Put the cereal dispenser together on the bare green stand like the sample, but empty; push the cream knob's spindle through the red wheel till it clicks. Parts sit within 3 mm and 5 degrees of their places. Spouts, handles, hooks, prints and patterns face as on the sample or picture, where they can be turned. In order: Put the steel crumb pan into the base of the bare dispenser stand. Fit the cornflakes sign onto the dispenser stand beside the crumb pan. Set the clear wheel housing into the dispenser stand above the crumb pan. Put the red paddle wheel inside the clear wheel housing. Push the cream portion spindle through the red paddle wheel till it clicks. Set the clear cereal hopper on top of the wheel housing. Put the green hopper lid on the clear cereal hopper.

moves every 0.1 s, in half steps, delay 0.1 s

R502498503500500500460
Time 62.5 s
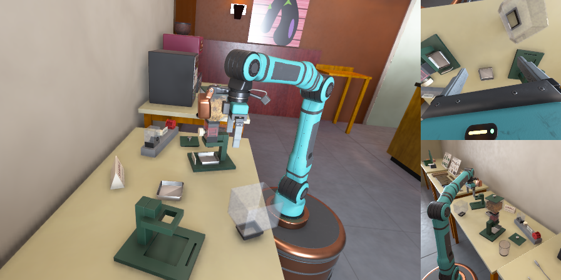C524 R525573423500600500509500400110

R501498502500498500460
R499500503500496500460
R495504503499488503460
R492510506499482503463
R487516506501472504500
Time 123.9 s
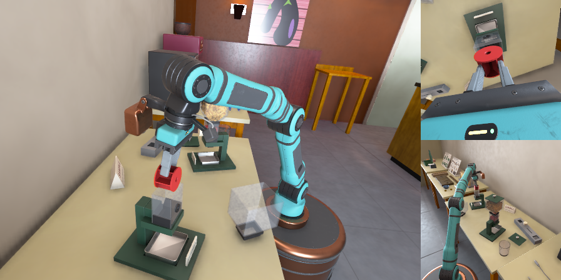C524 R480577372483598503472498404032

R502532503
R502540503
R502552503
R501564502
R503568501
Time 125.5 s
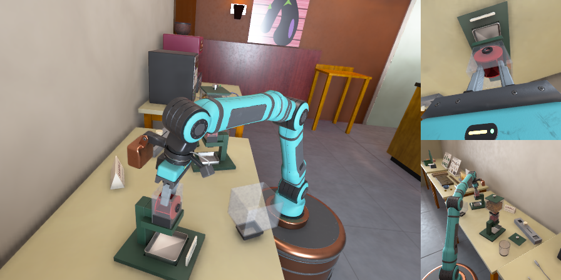C524 R481598372483598503472498404032

hold
R502496506
hold
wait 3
R501498504500500500510
R501498504500500500504
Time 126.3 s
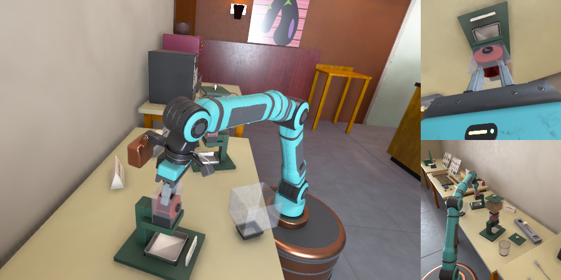C524 R481598372483598503472498404032

hold
hold
R502494503
R504482502
R504466502
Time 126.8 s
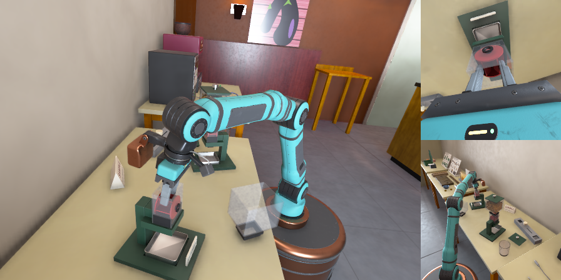C524 R480598372483598503472498404035

R503442501
R501422504
R498404508
R495404528500498500500
R487430562498492501500
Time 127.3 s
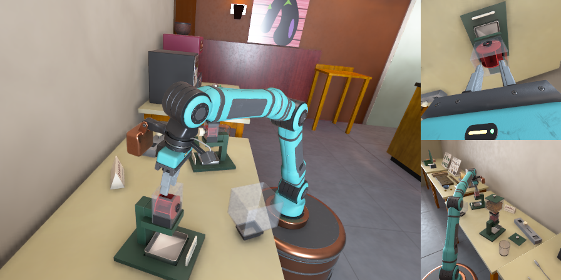C524 R480586373483598503472498404036

R477458598497488502500
R471476628495486503500
R468482641495484503523
R466484649495482503500
R464486650495482506500
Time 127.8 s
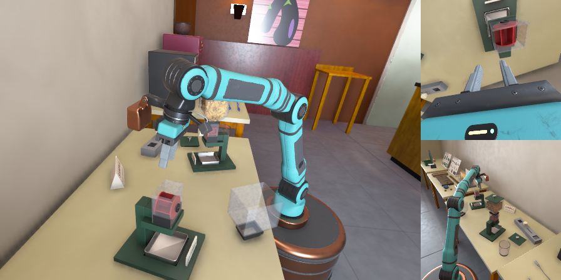C524 R475578392482598499480495402058

R464486650495482506500
R464488650493484507500
R464490650495484506500
R464492653496484508500
R464492653496484508500
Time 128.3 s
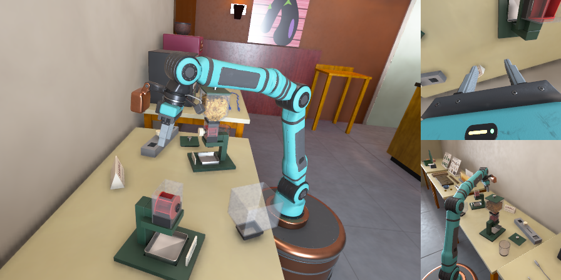C524 R468577421479597493492491401059

R463492651496484508500
R463490651494484509500
R462492650494484509500
R463492651494484509500
R463494651496484508500
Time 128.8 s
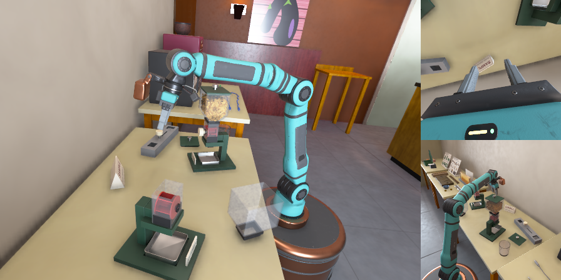C524 R460576450475596486504487401059

R463496651496484508500
R463500651495484511500
R463504651495484511500
R464510650496484512500
R464514650496484512500
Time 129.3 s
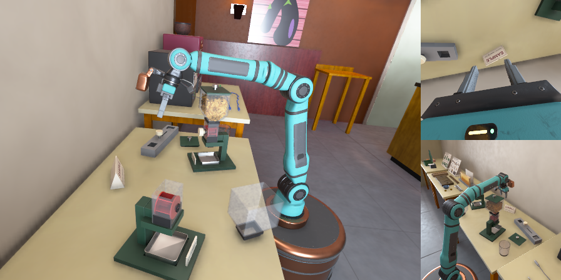C524 R453576478471594480515484403059

R465520647495484513500
R467528646496486515500
R471536646496486515500
R474546643496486519500
R482556641497484521500
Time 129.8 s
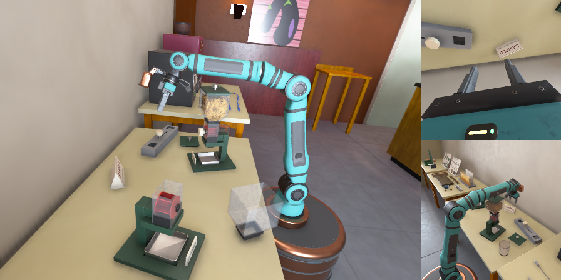C524 R446581507465590473527483405059

R488568634498484526500
R495578627499486527500
R501590618501486530500
R504600609503488532500
R508608596504490534500
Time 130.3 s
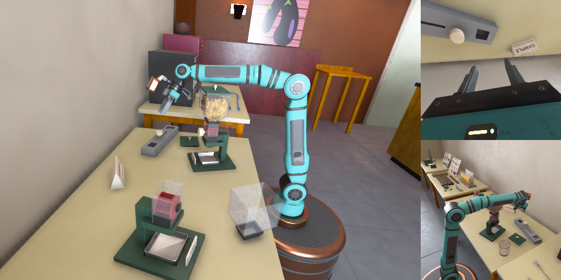C524 R444596532453582468540487409059

R506608583505492533500
R503600565506492530500
R501584548506494523500
R497564531504496517500
R497542517502498511500
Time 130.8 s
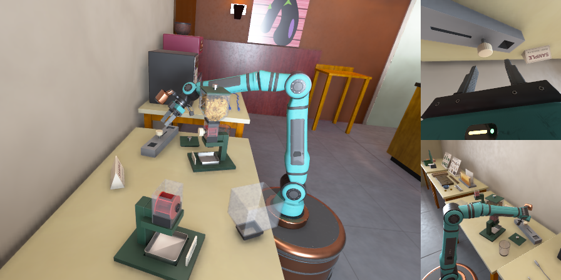C524 R444616546440573467546498411059

R497522507502500506500
hold
R502500499
hold
hold
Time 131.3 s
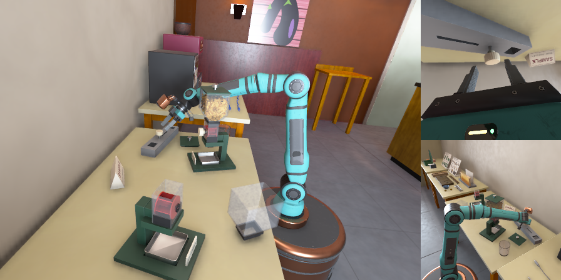C524 R444620548437571467547500412059

hold
hold
R501496494
R503496493
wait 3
R501498497
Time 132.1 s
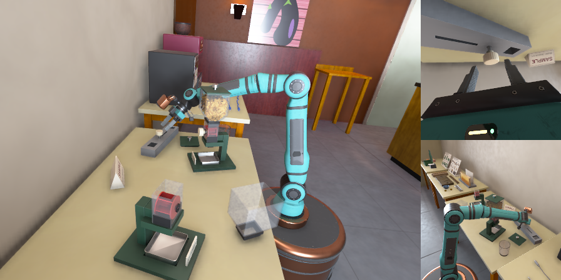C524 R444620547437571467547500412059

R499504496
R494510492
R487520487
R479528483
R473532482
R473532482
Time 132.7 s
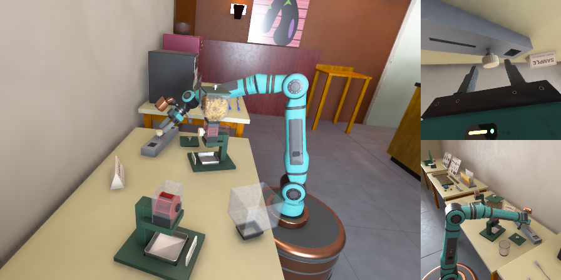C524 R441624545437571467547500412059

R478526486
R485518489
hold
R497504495
hold
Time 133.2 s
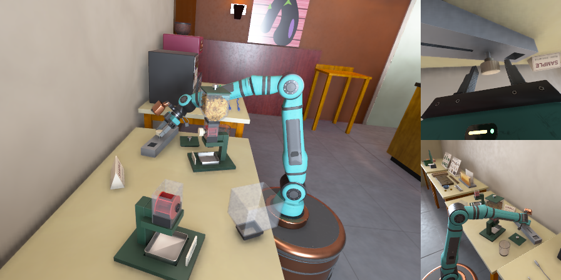C524 R437628543437571467547500412059

R501498497500500500460
R502498499500500500460
R502498499500500500460
R502498499500500500462
hold
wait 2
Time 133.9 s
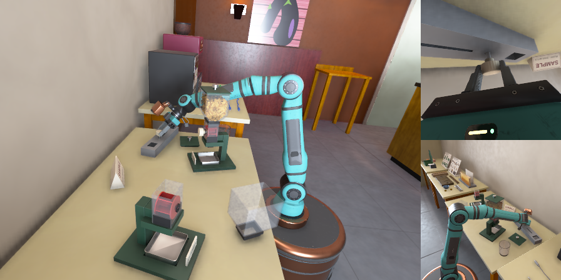C524 R437628543437571467547500412037

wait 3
R502490499
R502478499
R502460499
R502442499
R503424498500498500500
R505410494502496499500
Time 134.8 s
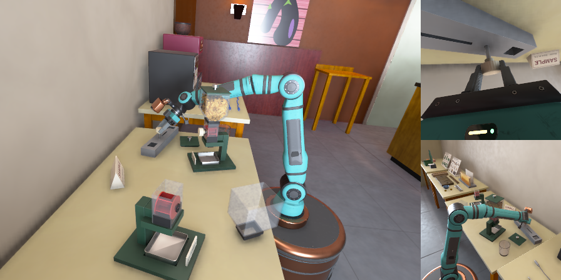C524 R437621543438571467547500412037

R515394483507490500500
R524382464513482501500
R534378443521474503500
R541380426526468502500
R543384410528466502500
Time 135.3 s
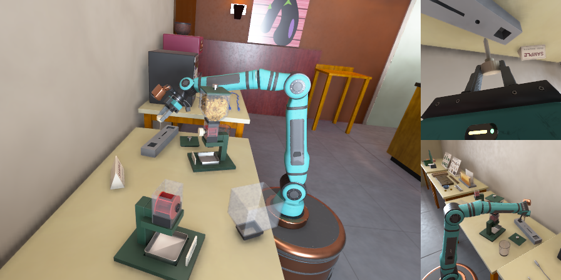C524 R441600536441574467557508418037

R541392397528464502500
R537404388529462504500
R534412380531462506500
R533426371529462507500
R533436364529462507500
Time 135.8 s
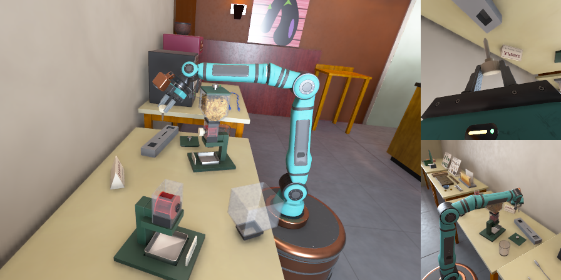C524 R448582515448579469574525438037

R533448361530464509500
R536460357528464510500
R537474356530464511500
R541484354529464514500
R544496356529464514500
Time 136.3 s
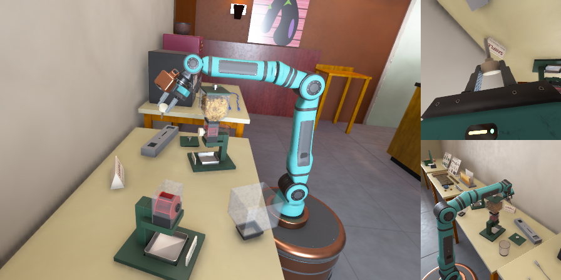C524 R454575487450582473584540464037

R550502357527464515500
R555508361528464517500
R561510362527464518500
R566514366527466518500
R570516368528466520500
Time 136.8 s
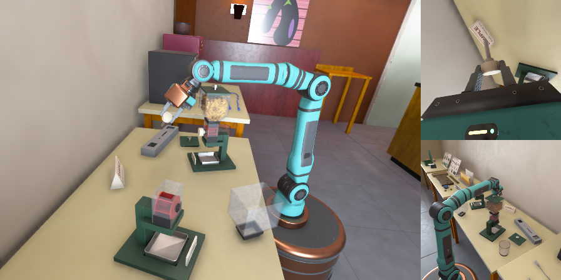C524 R464577460446581476584554493037

R575518372528468520500
R580520373528468520500
R582520376526468521500
R582524376526468521500
R584526378527470518500
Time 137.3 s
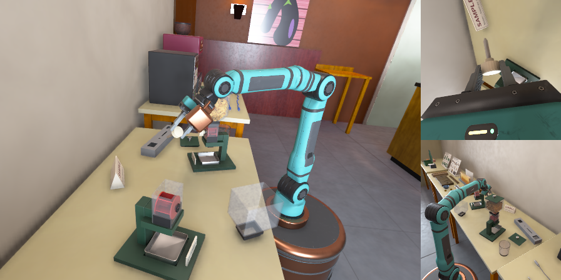C524 R479581435440578480575563522037

R584526378527470518500
R584528378527472518500
R581530377528472520500
R578532377528472520500
R575536376528472520500
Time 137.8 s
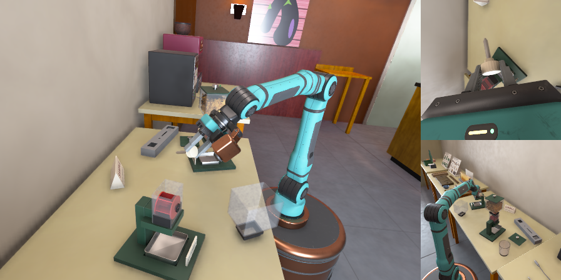C524 R494587411434573483560565547037

R574536377527472518500
R572538376527474518500
R569540373528474520500
R563544372528474520500
R550544371529474521500
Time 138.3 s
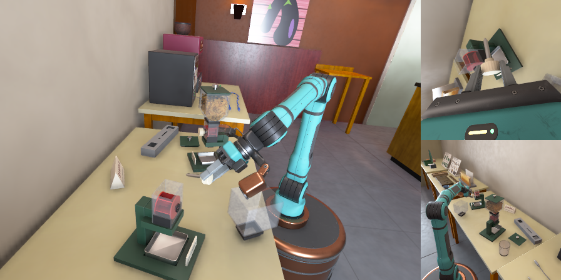C524 R507596386428568484542560568037

R535542374528476520500
R511538388524480517500
R493532408522484514500
R480522439514488510500
R478510464509492506500
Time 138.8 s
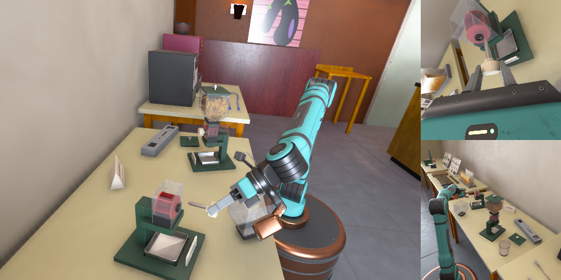C524 R509603366423562485526551582037

R483502485503496505500
hold
hold
hold
R501496502500500500500
hold
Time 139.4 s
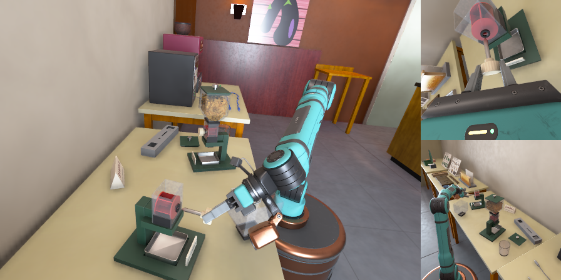C524 R507604363422561485524550583037

hold
R498498504500502500500
R492498506500504500500
R486500507
R480498509
R478498510
R476496511
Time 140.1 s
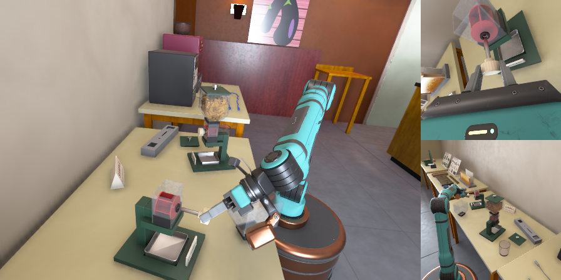C524 R504605364422561486525550583037

R473496511
R469496511
R460496513
R455498516
R455498516
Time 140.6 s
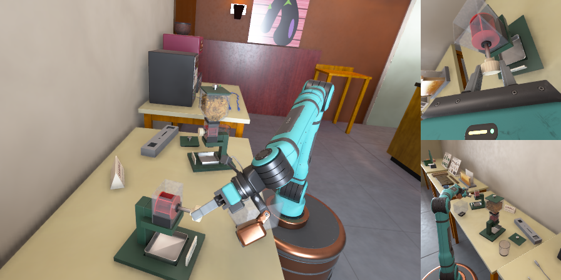C524 R498604366422561486525550583037

R461496514
R471496510
R478498507
R483498507
R486500505
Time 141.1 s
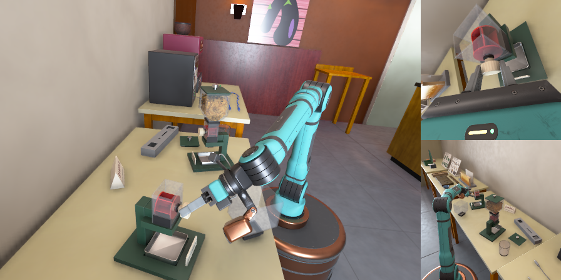C524 R491605368422561486525550583037

hold
hold
R497500502
R503498501501500502500
R507498500
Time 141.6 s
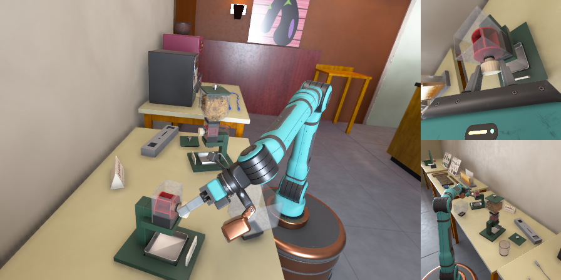C524 R491604368423562486526550583037

R510496500
hold
hold
hold
hold
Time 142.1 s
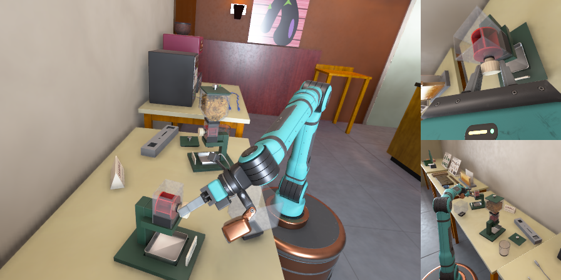C524 R491604368422561487525550583037

hold
R502496503
R502496503499500498517
hold
R502496503
hold
R502496503
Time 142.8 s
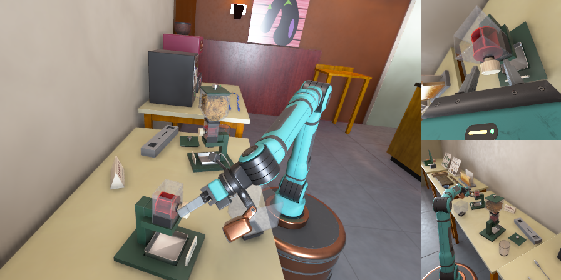C524 R492604368423562486526550583054

R508490504
R518484505
R534470508
R554458512
R576452519500504493500
R594452528499510484500
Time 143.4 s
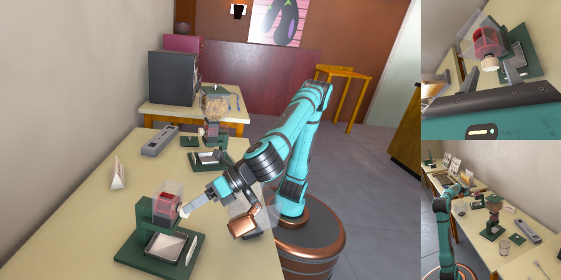C524 R497600369423562487526550583054

R607464536496518473500
R610478544495524465474
R612490547496528459500
R611498550497530456500
R610502551500532457500
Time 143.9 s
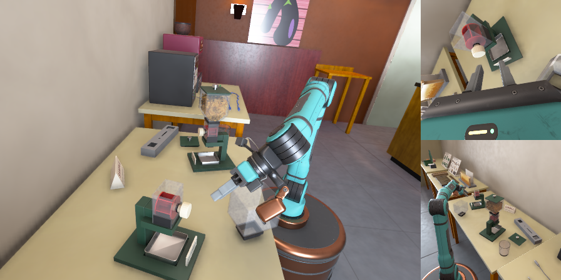C524 R517595376434575494545545577028

R608504552501534458500
R607506550503534459500
R607506550503536459500
R607506553506536459500
R607506553507538461500
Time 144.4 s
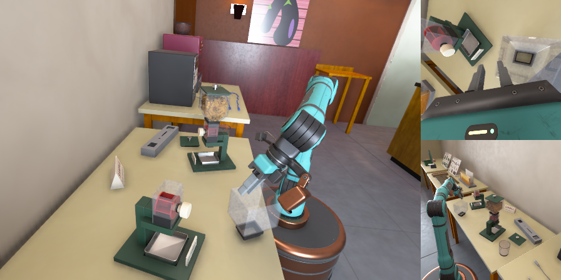C524 R537597385457590507571529564028

R605506552510538462500
R601506549511536463500
R591506544510534469500
R576506540511528473500
R555508530509522482500
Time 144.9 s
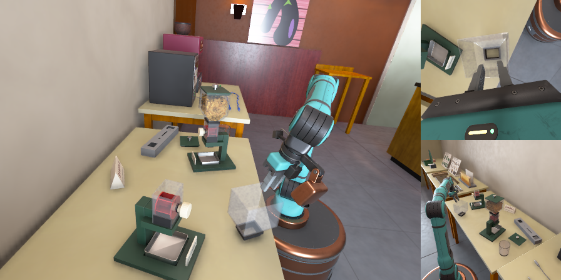C524 R556598394482596519588508547028

R535512522505514487500
hold
hold
R503500505
hold
